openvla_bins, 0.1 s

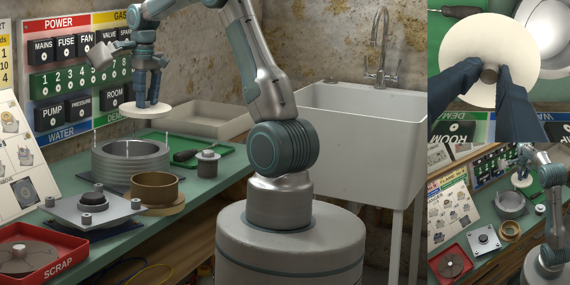R -207 -112 2028, -4 96 28, -69 18 -70, 26. Base. Camera 632, 4 -96 -27

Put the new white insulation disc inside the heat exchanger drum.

125 133 108 128 128 128 0 128 128 128
